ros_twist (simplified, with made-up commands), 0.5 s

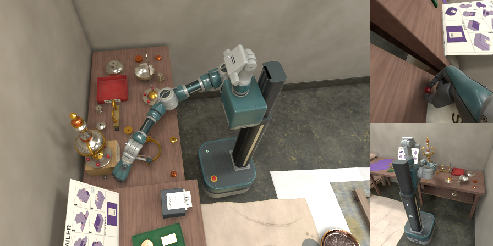R 701 177 736, 34 -17 -93, 46 89 0, 7, tips 15 31 125, 15 63 126, 6 44 74, -10 40 66, -21 39 60. Base. Camera 458 756 2165, -9 -51 -86, -98 18 0

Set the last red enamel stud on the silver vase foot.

twist: {linear: {x: 0.000, y: 0.000, z: 0.000}, angular: {x: 0.00, y: 0.00, z: 0.00}}
gripper: {position: 0.000}
thumb: {thumb_x: 0.001, thumb_y: 0.012, thumb_z: -0.005}
index: {index_x: 0.002, index_y: -0.013, index_z: -0.005}
middle: {middle_x: 0.000, middle_y: 0.000, middle_z: -0.006}
ring: {ring_x: 0.000, ring_y: 0.000, ring_z: -0.006}
little: {little_x: 0.001, little_y: 0.001, little_z: -0.006}
cmd_vel: {linear: {x: 0.000, y: 0.000}, angular: {z: 0.000}}
